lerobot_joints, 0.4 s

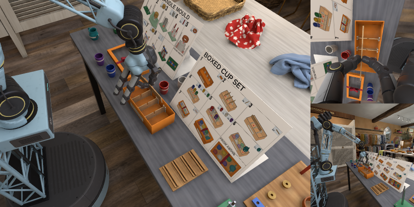R joints -26 8 -40 119 6 46 150, 595 -109 170, 17 -5 -98, -96 -23 -15, 0, tips 0 -14 176, 30 126 155, 0 7 176, -30 126 155. Torso joints 335. Base. Camera 415 -714 863, 20 57 -80, 94 -33 0
{"j1.pos": -26.0, "j2.pos": 7.5, "j3.pos": -40.0, "j4.pos": 118.5, "j5.pos": 6.1, "j6.pos": 45.8, "j7.pos": 149.6, "grip.pos": 0, "thumb_x.pos": 0.0, "thumb_y.pos": -13.8, "thumb_z.pos": 176.1, "index_x.pos": 30.3, "index_y.pos": 126.5, "index_z.pos": 155.3, "middle_x.pos": 0.0, "middle_y.pos": 7.3, "middle_z.pos": 176.2, "ring_x.pos": -30.3, "ring_y.pos": 126.4, "ring_z.pos": 155.5, "t1.pos": 335.2, "forward.pos": 0.0, "left.pos": 0.0, "turn_left.pos": 0.0}

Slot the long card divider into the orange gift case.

{"j1.pos": -26.1, "j2.pos": 14.8, "j3.pos": -40.2, "j4.pos": 116.3, "j5.pos": 11.4, "j6.pos": 53.3, "j7.pos": 146.4, "grip.pos": 0, "thumb_x.pos": 0.0, "thumb_y.pos": -5.6, "thumb_z.pos": 173.4, "index_x.pos": 30.3, "index_y.pos": 126.5, "index_z.pos": 155.5, "middle_x.pos": 0.0, "middle_y.pos": -5.5, "middle_z.pos": 170.1, "ring_x.pos": -30.3, "ring_y.pos": 125.5, "ring_z.pos": 156.1, "t1.pos": 335.1, "forward.pos": 0.0, "left.pos": 0.0, "turn_left.pos": 0.0}
